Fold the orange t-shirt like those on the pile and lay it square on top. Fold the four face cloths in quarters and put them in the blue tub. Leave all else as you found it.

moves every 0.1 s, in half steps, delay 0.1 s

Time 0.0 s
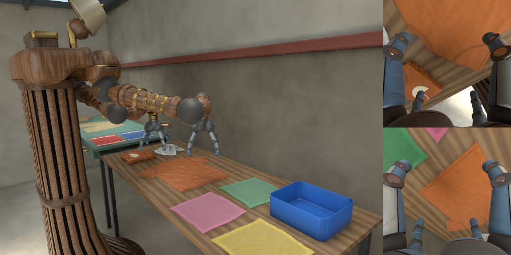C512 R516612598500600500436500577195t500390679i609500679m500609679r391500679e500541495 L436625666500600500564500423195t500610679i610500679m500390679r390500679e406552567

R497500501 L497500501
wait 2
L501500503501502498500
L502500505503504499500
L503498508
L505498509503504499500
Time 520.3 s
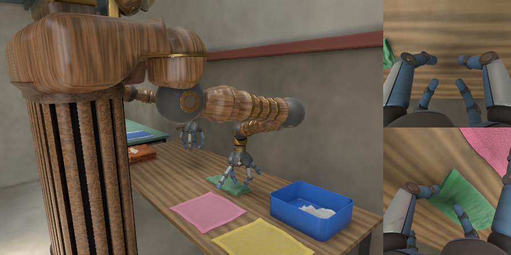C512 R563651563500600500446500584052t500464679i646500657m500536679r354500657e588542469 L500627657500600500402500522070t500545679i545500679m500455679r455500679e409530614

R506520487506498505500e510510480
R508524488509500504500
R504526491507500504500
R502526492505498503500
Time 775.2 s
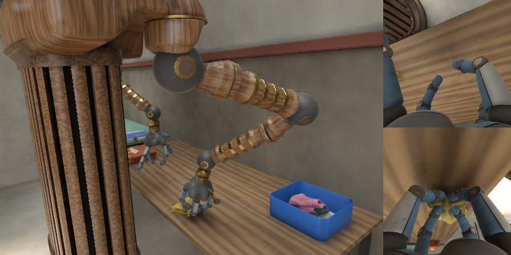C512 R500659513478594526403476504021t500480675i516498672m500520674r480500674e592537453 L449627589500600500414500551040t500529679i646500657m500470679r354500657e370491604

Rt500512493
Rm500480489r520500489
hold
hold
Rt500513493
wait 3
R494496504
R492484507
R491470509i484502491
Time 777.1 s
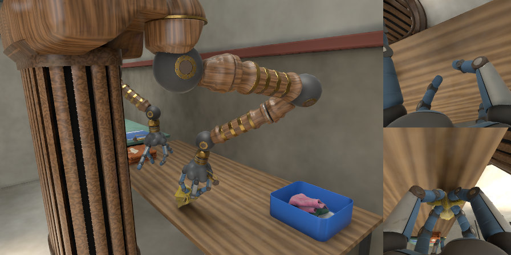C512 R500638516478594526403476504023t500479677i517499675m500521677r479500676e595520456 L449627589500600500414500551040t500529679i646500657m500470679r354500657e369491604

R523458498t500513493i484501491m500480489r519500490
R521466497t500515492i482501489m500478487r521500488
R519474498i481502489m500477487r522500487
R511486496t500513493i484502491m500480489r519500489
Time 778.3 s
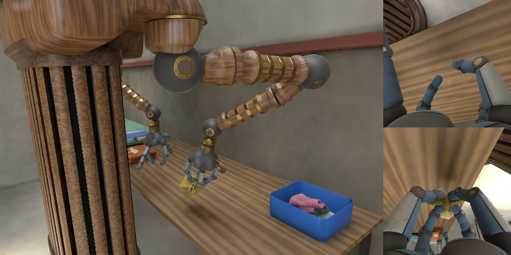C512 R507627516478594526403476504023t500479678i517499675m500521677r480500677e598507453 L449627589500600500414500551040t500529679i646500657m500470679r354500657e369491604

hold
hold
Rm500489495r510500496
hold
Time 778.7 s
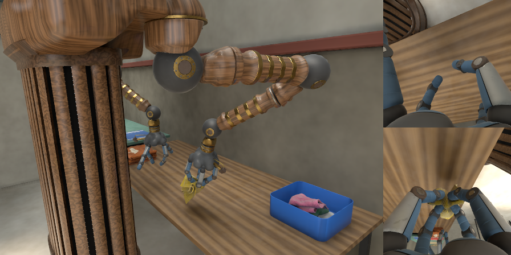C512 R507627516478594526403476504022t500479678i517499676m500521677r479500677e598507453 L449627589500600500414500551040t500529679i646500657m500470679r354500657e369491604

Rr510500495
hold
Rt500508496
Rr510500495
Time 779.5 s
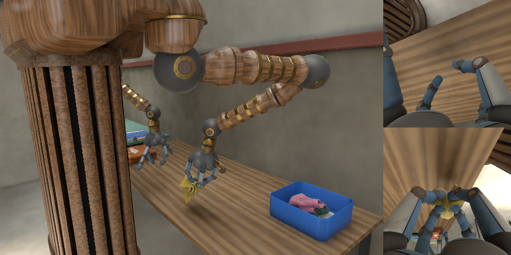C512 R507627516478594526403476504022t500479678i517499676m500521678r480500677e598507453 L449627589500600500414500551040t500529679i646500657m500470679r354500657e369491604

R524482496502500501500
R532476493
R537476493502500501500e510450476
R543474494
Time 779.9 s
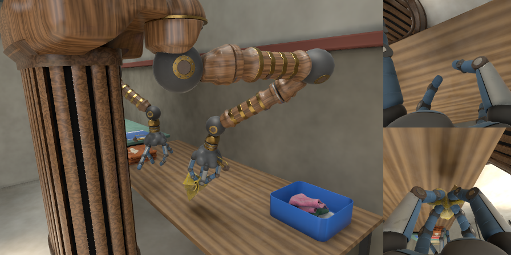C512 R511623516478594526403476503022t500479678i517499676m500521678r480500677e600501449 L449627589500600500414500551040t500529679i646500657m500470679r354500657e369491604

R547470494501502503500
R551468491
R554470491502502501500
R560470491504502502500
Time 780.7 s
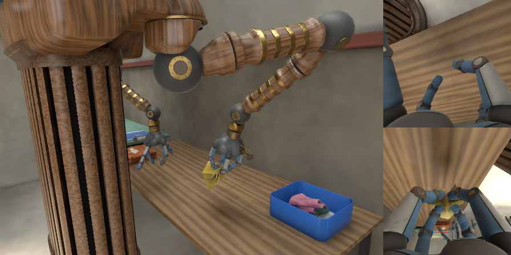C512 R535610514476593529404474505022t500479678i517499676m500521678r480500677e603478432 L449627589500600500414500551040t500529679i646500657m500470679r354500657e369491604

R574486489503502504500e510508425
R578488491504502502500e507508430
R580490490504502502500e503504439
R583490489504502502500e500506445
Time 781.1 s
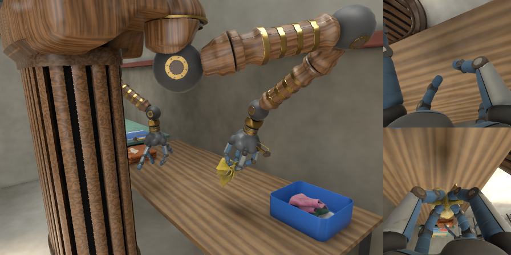C512 R551606512475592531404472506022t500480678i517499676m500521678r480500677e605479415 L449627589500600500414500551040t500529679i646500657m500470679r354500657e369491604

R585492490504502502500e501516443
R583492489504504502500e501526443
R583492489504504502500e500530445
R583494489505502503500e499534446
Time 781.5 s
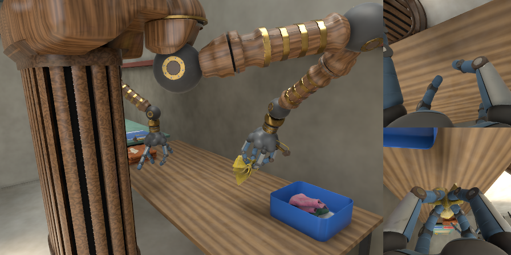C512 R570604511474591533405470507022t500480678i517499676m500521678r480500677e605482403 L449627589500600500414500551040t500529679i646500657m500470679r354500657e369491604

R580496490504502502500e499532457
R577498488504502502500t500508496i491501496m499487494r512500494e499534466
R575498488504502502500t500507496i493501496m499488494r510500494
R571500486504504502500
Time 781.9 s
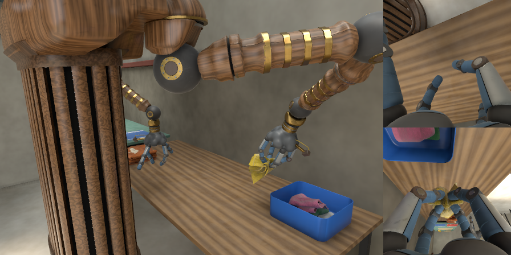C512 R588603509472589536406468507022t500480678i517499676m500521678r480500677e605489393 L449627589500600500414500551040t500529679i646500657m500470679r354500657e369491604

R567504486504504502500r511500495
R564510487504502502500e498534486
R558516486504502502500e499536488
R554520486505502503500e498538490
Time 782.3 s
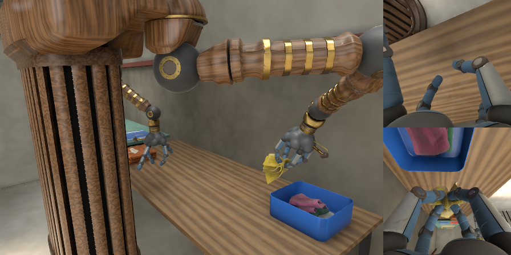C512 R603603507471588539407465508022t500480678i517498675m500521678r480500677e604497387 L449627589500600500414500551040t500529679i646500657m500470679r354500657e369491604

R551522487e498536495
R544526488504502502500e497538492
R541522489e496534494
R534518490502502501500e498526499
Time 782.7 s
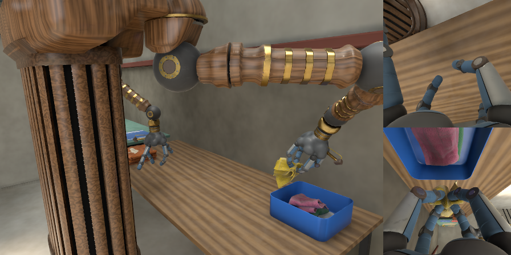C512 R614608504470586542407463508022t500480678i517498675m500521678r480500678e604505385 L449627589500600500414500551040t500529679i646500657m500470679r354500657e369492604

R529514492502502501500t500508496i491502496m500487493r512500493e496518498
R514514494502502501500e497516496
Rt500507497i493502497m499488494r511500495
hold
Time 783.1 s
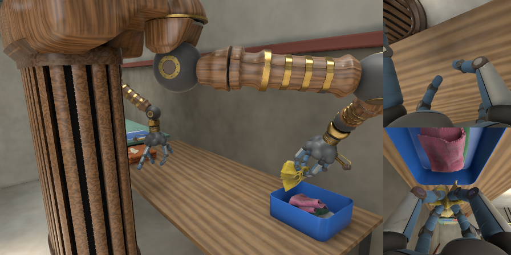C512 R620611503469585543408462509021t500480678i516499675m501521678r480500677e603510384 L449627589500600500414500551040t500529679i646500657m500470679r354500657e369491604

R498498499501500498500
R498500499
Ri492501496
Rt500508496
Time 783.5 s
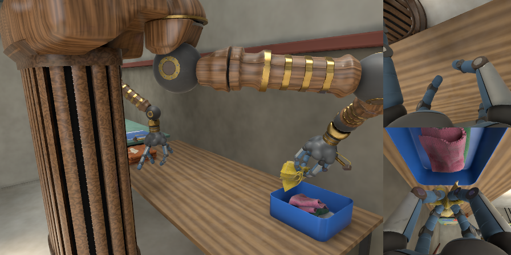C512 R620611503470585544408463509022t500480678i517499676m501521678r480501678e603510384 L449627589500600500414500551040t500529679i646500657m500470679r354500657e369491604

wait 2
Rr511499494
hold
R498502499
R499510497
R500518496
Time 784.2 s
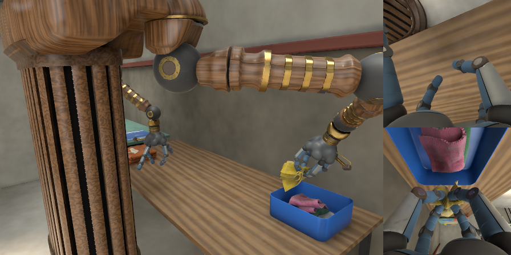C512 R620611503470585544408463509022t500480678i517499676m501521678r480501678e603510384 L449627589500600500414500551040t500529679i646500657m500470679r354500657e369491604

R503524495
R504528493498500499500
R504532493e500512509
R504532491498500499500e499510506
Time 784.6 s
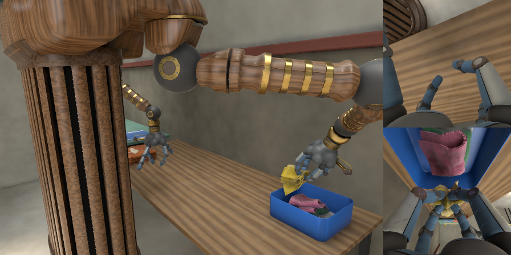C512 R621616502470585543408463509022t500480678i517499676m501521678r480501678e603514385 L449627589500600500414500551040t500529679i646500657m500470679r354500657e369491604

R508534488497500496500e502510510
R509536486495500496500
R511536483492500494500
R512536479488502492500
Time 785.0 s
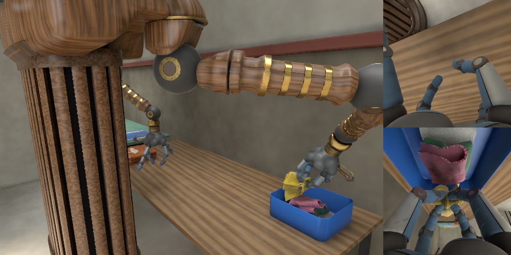C512 R623624500471587541407465509022t500480678i517499676m501521678r480501678e603516387 L449627589500600500414500551040t500529679i646500657m500470679r354500657e369491604

R512534479486502491500
R512532479486500491500
R513528482487500489500t500509495i490502495m499486493r513500493e507484526
R511526483487500489500t500508496i492502496m499488494r511500494e507480528
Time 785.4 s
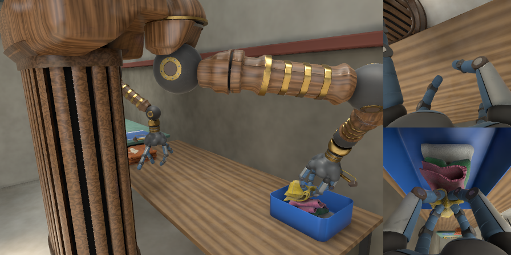C512 R626631495477591533405471513022t500480678i517498676m501521678r480500678e604515390 L449627589500600500414500551040t500529679i646500657m500470679r354500657e369491604

R508522484488500492500t500509495i490502495m499486493r513500493e507484528
R507520486488500492500t500510495i488502494m499485492r514500493
R506520487488500492500t500508496i492502496m499488494r511500495
R507514490488500492500
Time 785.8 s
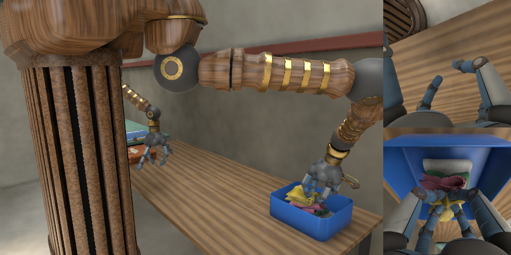C512 R629637492483595525404478515021t500480678i517498676m501521678r480500677e605512395 L449627589500600500414500551040t500529679i646500657m500470679r354500657e369492604

R506512487490500493500
R504508491492500494500
R502508492494500495500i491502496
R501508494495500496500
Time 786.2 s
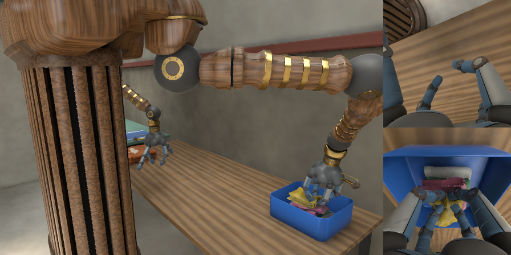C512 R630639490487598518403484516021t500480678i517498676m501521678r480500677e606510399 L449627589500600500414500551040t500529679i646500657m500470679r354500657e369491604

hold
R501502498498500499500
R498500499
R498500499
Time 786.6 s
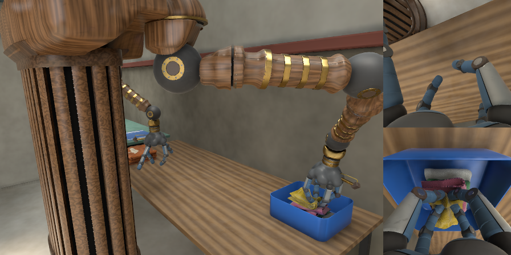C512 R631640489489598516402486517021t500480678i517498677m501521678r480500677e606509401 L449627589500600500414500551040t500529679i646500657m500470679r354500657e369491604

hold
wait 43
R500506496496500498500
R502510496495500496500e500506509
R503512495494500495500e499512506
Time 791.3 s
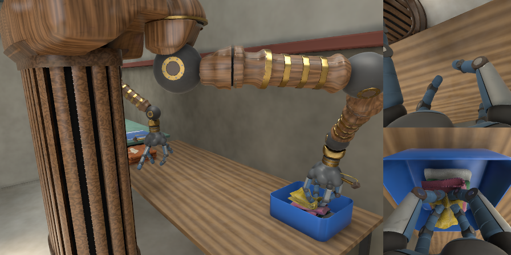C512 R631640489489598515402487517021t500480678i517498677m501521678r480500678e606509401 L449627589500600500414500551040t500529679i646500657m500470679r354500657e369491604

R504512493492500494500t500509495i490502494m499486493r513500493e499512506
R503512495492500494500t500511494i487502492m499483491r515500492e500506513
R501512494494500495500t500513493i484502491m499481490r518500490e501500516
Rt500515492i482502489m499478488r520500489
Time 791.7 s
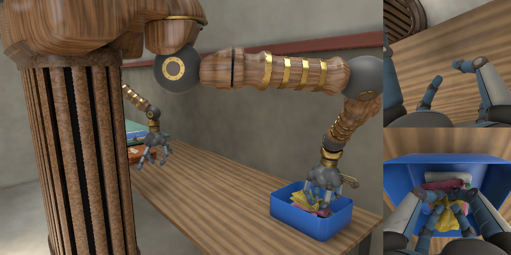C512 R632642488493599510402491517021t500480678i517498677m501520678r481500677e606511403 L449627589500600500414500551040t500529679i646500657m500470679r354500657e369491604

R500506496498500499500t500517491i479502487m499476486r523500487
Rt500518489i477502485m499474484r525500484
hold
Rt500518489
Rr524500485
R499502497498500499500t500512493i485502491m499481490r517500491e500506504
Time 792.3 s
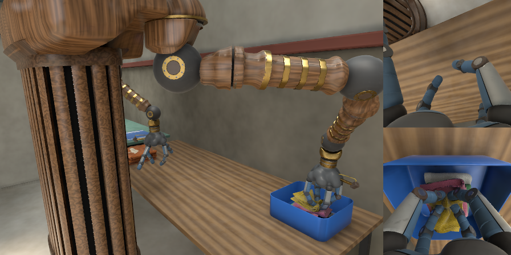C512 R632643488494599509402492517018t500481678i516498676m501519677r482500677e606510404 L449627589500600500414500551040t500529679i646500657m500470679r354500657e369491604

R499500497496500498500t500501498i499502498m499496497r503500498e500508504
R501500498497500496500t500494501i509502502m499505501r494500502e500502504
R499500497497500496500i509502503m499505502r494500502e501496507
R499498497496500498500t500492501i512503503m499508502r491500502e501496507
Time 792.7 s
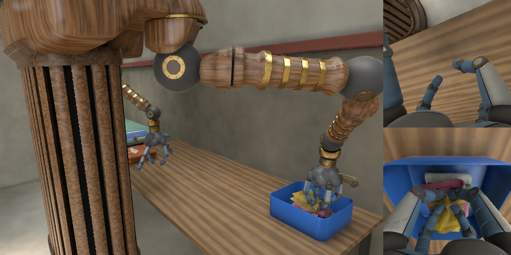C512 R632642488495600507402494518026t500477679i521499677m501523678r478500678e606511404 L449627589500600500414500551040t500529679i646500657m500470679r354500657e369491604

R498500499496500498500i509502502r492500502
R498498499496500498500t500493500i507501500m499510501r490500501
R496498498497500496500t500498500i502500500
R496498500497500496500t500496499i503499499m500512501r490499500
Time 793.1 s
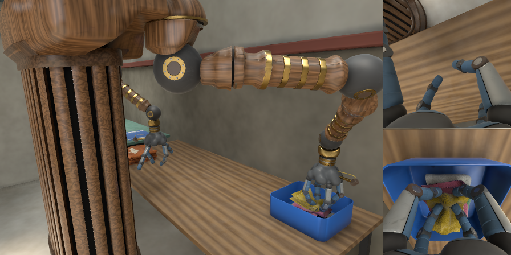C512 R633642487497600505402496518040t500469679i531501679m499528678r470500679e606510405 L449627589500600500414500551040t500529679i646500657m500470679r354500657e369491604

R497498501m501511501r492499500
R498498499496498498500t500495500i505500500m501512501r490500501
R499498497m501510501
R498498499496500498500t500495500i506500500m501510501r492500500
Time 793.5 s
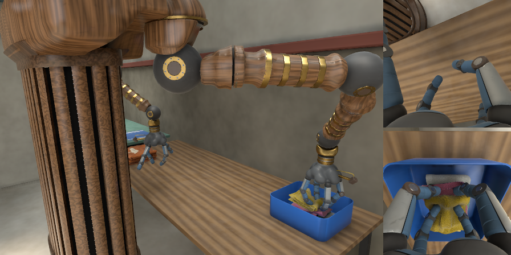C512 R632641487498600503402498517054t500465679i534500679m500539678r461500679e607508406 L449627589500600500414500551040t500529679i646500657m500470679r354500657e369491604

R499496497e499508497
R498488499498500499500t500498500r496500500e498510486
R499480497i501500500m500502500r499500500e500502491
R499470497499500497500m500500501r503500500e501484494
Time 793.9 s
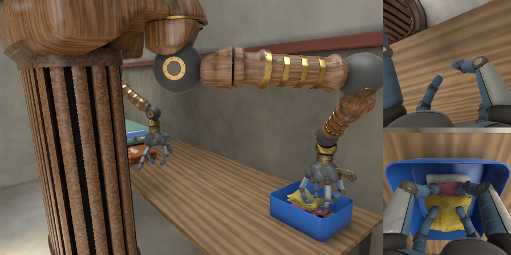C512 R632639487499600501402499517065t500461679i539500679m500546679r455500679e607509405 L449627589500600500414500551040t500529679i646500657m500470679r354500657e369491604

R500462500499500497500t500497500i503500500m500501500r503500500e501476494
R497458501498500499500m500497500
R498454499t500495500i505500500m500499499r499500500
R497454496
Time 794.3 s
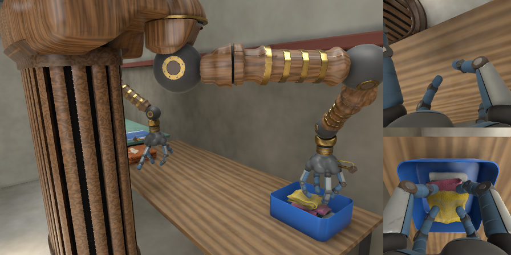C512 R632630487500600500402500517067t500459679i541500679m500545679r458500679e607504403 L449627589500600500414500551040t500529679i646500657m500470679r354500657e369491604

R496456494t500496500i504500500m500501500r497500500e499468493 Le502500501
R494458495t500496500i504500500m500503500r496500500
R493460496
R494468495t500496500i505500500m500504500r495500500
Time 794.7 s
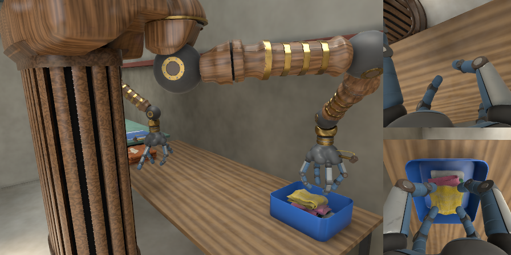C512 R631620487500600500402500517073t500454679i546500679m500546679r454500679e606497401 L449627589500600500414500551040t500529679i646500657m500470679r354500657e369491604

R495478496m500503500
R497490496
hold
hold
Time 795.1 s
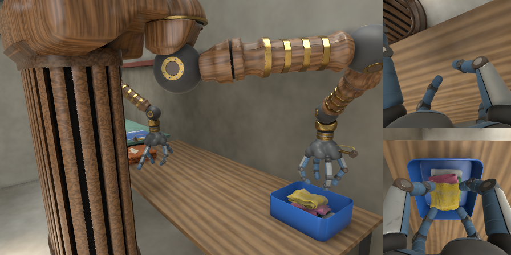C512 R631616486500600500402500517079t500451679i550500679m500549679r450500679e606494399 L449627589500600500414500551040t500529679i646500657m500470679r354500657e369491604

hold
R494498499500506500500t500497500i503500500m500503500r497500500
R487496498500514500500
R484494497500518500500t500495500i505500500m500506500r495500500e500488504
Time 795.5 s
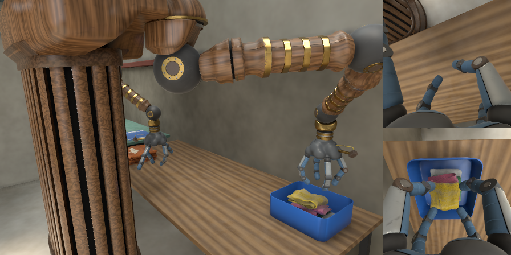C512 R630616486500600500402500521082t500449679i551500679m500550679r449500679e606494399 L449627589500600500414500551040t500529679i646500657m500470679r354500657e369491604

R483494498500520500500t500498500i502500500m500503500r498500500
R480494499500522500500t500495500i505500500m500506500r495500500
R477496498500524500500t500498500i502500500m500502500r498500500
R475494497500526500500t500494500i506500500m500506500r494500500
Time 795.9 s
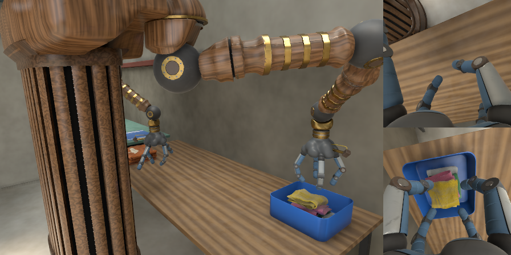C512 R626615486500600500407500536092t500445679i555500679m500556679r445500679e606491399 L449627589500600500414500551040t500529679i646500657m500470679r354500657e369491604

R472492498500528500500t500498500i502500500m500502500r498500500e499488502
R471492499500530500500t500493500i507500500m500507500r493500500e498480504
R469492500500530500500t500498500i502500500m500502500r498500500
R467492499499532502500t500493500i507500500m500507500r493500500
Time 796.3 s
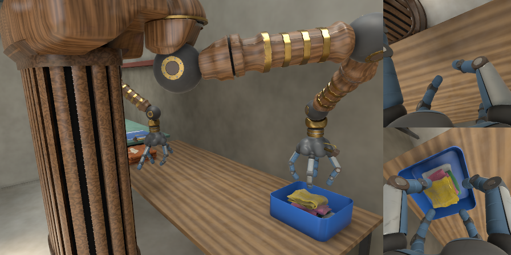C512 R621613486501600500417501556102t500439679i560500679m500560679r440500679e606488399 L449627589500600500414500551040t500529679i646500657m500470679r354500657e370491604

R467492499500534500500t500498500i503500500m500502500r498500500
R463494498500536500500t500493500i508500500m500507500r492500500
R462494497502536501500t500498500i503500500m500502500r497500500e498486504
R461494499502536501500t500493500i507500500m500507500r492500500
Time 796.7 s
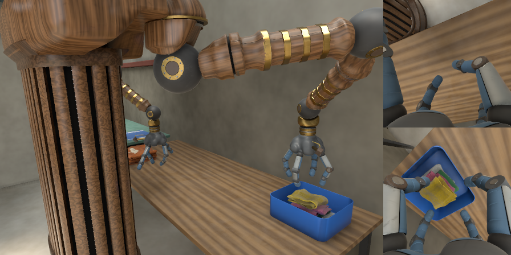C512 R613611486501600500435501576112t500434679i566500679m500565679r435500679e605485398 L449627589500600500414500551040t500529679i646500657m500470679r354500657e370491604

R460496500499538502500t500498500i502500500m500503500r498500500
R460498500499538502500t500493500i507500500m500508500r493500500
R459498498500538500500t500498500i502500500m500503500r498500500
R457498497500538500500t500493500i508500500m500507500r493500500e499490506
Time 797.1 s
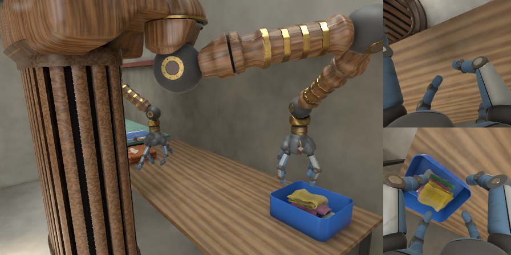C512 R605610486500600500459500591123t500429679i571500679m500571679r429500679e605483399 L449627589500600500414500551040t500529679i646500657m500470679r354500657e370491604

R456500499500538500500t500498500i503500500m500502500r497500500e500492509
R456502499502538501500t500493500i508500500m500507500r492500500e500496504
R454502498502538501500t500498500i502500500m500503500r497500500e500502504
R454500498500538500500t500493500i507500500m500508500r493500500e500500509
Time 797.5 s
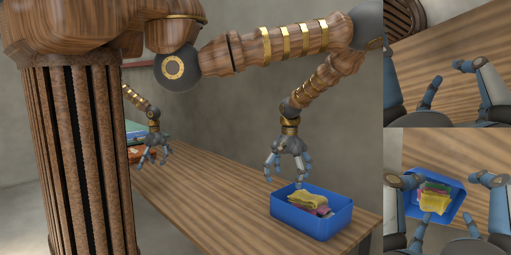C512 R595610486501600500487500599134t500423679i577500679m500576679r423500679e605481400 L449627589500600500414500551040t500529679i646500657m500470679r354500657e370491604

R456500499499538502500t500498500i503500500m500503500r498500500e501502512
R456502499499536502500t500493500i507500500m500507500r493500500e502504510
R456502499500534500500t500498500i502500500m500502500r498500500e502506510
R456502499500532500500t500493500i507500500m500507500r492500500e502506510
